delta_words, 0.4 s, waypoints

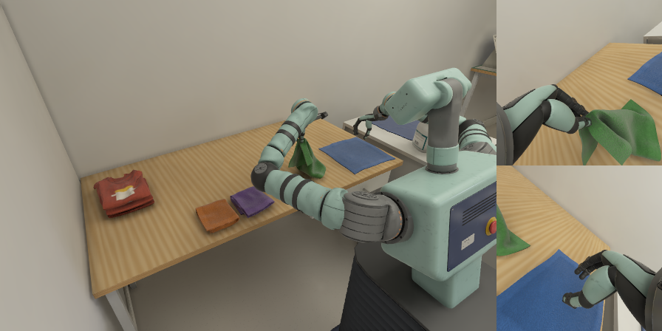R 480 616 1164, -16 98 -9, -49 0 87, 38, tips 13 14 105, 18 65 105, 3 64 105. L 189 567 1047, 23 97 10, 41 0 -91, 0, tips 14 -31 105, 18 -44 106, 4 -43 104. Base. Camera 1523, -2 55 84, 100 4 0

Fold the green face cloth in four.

R right 0 open 1t500500500i500500500m500500500 L left 36 down 37 near 14 cw 2t503465480i496525486m501508494 B500500500
